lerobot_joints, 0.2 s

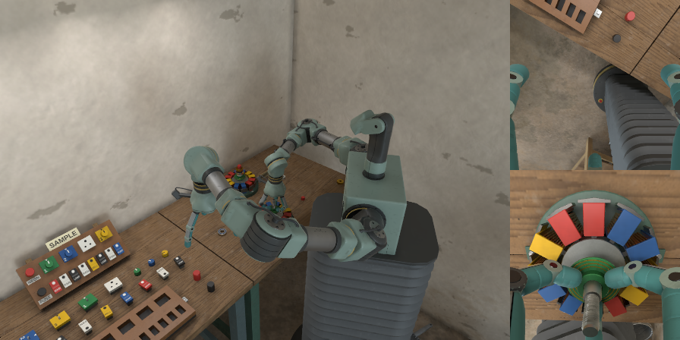R joints 80 54 -91 129 -134 103 12, 386 -231 80, 3 1 -100, -86 -51 -3, 27, tips 0 -23 132, 18 9 132, -19 10 132. L joints 127 42 -105 89 -107 126 -58, 489 262 380, 0 0 -100, 50 -86 0, 142, tips 0 82 147, 71 -41 147, -71 -41 147. Torso joints 378. Base. Camera 145 1078 1159, 20 -81 -55, -97 -23 -2
{"right_j1.pos": 80.1, "right_j2.pos": 53.7, "right_j3.pos": -91.1, "right_j4.pos": 128.7, "right_j5.pos": -134.2, "right_j6.pos": 103.5, "right_j7.pos": 12.2, "right_grip.pos": 19, "right_thumb_x.pos": 0.0, "right_thumb_y.pos": -23.3, "right_thumb_z.pos": 131.8, "right_index_x.pos": 17.8, "right_index_y.pos": 9.2, "right_index_z.pos": 131.8, "right_middle_x.pos": -18.8, "right_middle_y.pos": 9.6, "right_middle_z.pos": 131.7, "left_j1.pos": 127.0, "left_j2.pos": 41.9, "left_j3.pos": -104.7, "left_j4.pos": 88.8, "left_j5.pos": -107.4, "left_j6.pos": 126.0, "left_j7.pos": -58.2, "left_grip.pos": 100, "left_thumb_x.pos": 0.0, "left_thumb_y.pos": 82.0, "left_thumb_z.pos": 146.6, "left_index_x.pos": 71.1, "left_index_y.pos": -41.0, "left_index_z.pos": 146.5, "left_middle_x.pos": -71.1, "left_middle_y.pos": -41.0, "left_middle_z.pos": 146.5, "t1.pos": 378.1, "forward.pos": 0.0, "left.pos": 0.0, "turn_left.pos": 0.0}

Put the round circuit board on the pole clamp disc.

{"right_j1.pos": 79.0, "right_j2.pos": 53.5, "right_j3.pos": -91.5, "right_j4.pos": 128.4, "right_j5.pos": -135.3, "right_j6.pos": 102.6, "right_j7.pos": 12.6, "right_grip.pos": 9, "right_thumb_x.pos": 0.0, "right_thumb_y.pos": -19.4, "right_thumb_z.pos": 129.9, "right_index_x.pos": 13.8, "right_index_y.pos": 7.0, "right_index_z.pos": 129.7, "right_middle_x.pos": -13.7, "right_middle_y.pos": 7.1, "right_middle_z.pos": 128.9, "left_j1.pos": 127.0, "left_j2.pos": 41.9, "left_j3.pos": -104.7, "left_j4.pos": 88.8, "left_j5.pos": -107.4, "left_j6.pos": 126.0, "left_j7.pos": -58.2, "left_grip.pos": 100, "left_thumb_x.pos": 0.0, "left_thumb_y.pos": 82.0, "left_thumb_z.pos": 146.6, "left_index_x.pos": 71.1, "left_index_y.pos": -41.0, "left_index_z.pos": 146.5, "left_middle_x.pos": -71.1, "left_middle_y.pos": -41.0, "left_middle_z.pos": 146.5, "t1.pos": 378.1, "forward.pos": 0.0, "left.pos": 0.1, "turn_left.pos": 0.0}
